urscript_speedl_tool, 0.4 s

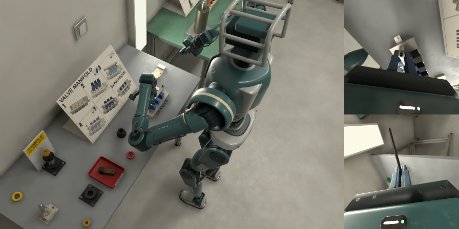R 145 1298 1277, -52 82 24, 73 58 -36, 5. L -43 1330 915, -1 100 0, -35 0 94, 17. Base. Camera 1419, 6 84 54, 100 -7 0

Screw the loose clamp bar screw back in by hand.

speedl(in_tool([0.000, 0.000, 0.000, 0.00, 0.00, 0.00]), a=5) # right
rq_move(255) # right
speedl(in_tool([0.001, 0.000, -0.001, 0.00, 0.00, -0.53]), a=5) # left
rq_move(255) # left
set_base([0.000, 0.000, 0.000])
